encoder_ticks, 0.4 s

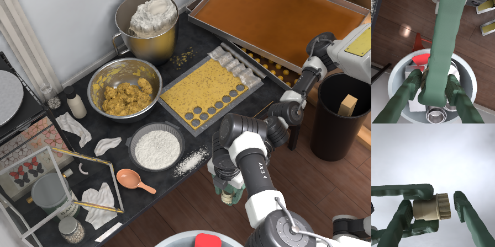R joints 66 47 -66 121 6 -3 -43, 557 -24 953, 50 86 5, 3 4 -100, 65. L joints 147 -3 -105 83 -76 25 -124, 558 -20 964, 0 0 -100, -87 50 0, 37. Torso joints 345. Camera 523 519 2186, 12 -53 -84, -99 -10 -8
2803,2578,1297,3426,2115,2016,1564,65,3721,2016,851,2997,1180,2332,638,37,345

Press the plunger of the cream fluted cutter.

2794,2574,1294,3412,2120,2029,1554,54,3721,2016,852,2997,1180,2332,638,31,345
